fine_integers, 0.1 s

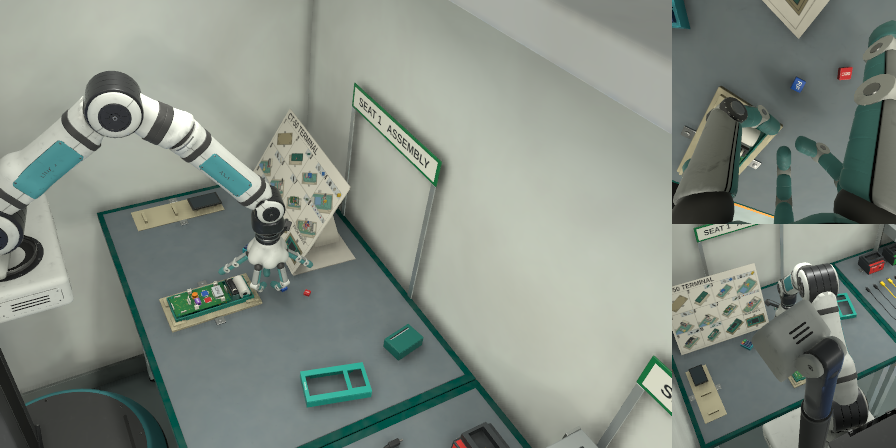R 611 -105 61, 0 0 -100, -29 -96 0, 27, tips 0 -21 133, 113 -36 129, 13 17 133, -13 17 133, -113 -37 129. Base. Camera 182 -1125 1182, 40 66 -64, 88 -46 7
61090,-10504,6068,-31076,4556,-10,2665,0,-2098,13288,11277,-3635,12919,1272,1736,13289,-1273,1728,13267,-11266,-3683,12930,0,0,0

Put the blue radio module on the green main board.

62564,-10129,5945,-29827,9883,12,2636,0,-2078,13290,11286,-3635,12910,1251,1685,13279,-1268,1686,13273,-11302,-3701,12893,11,-3,0
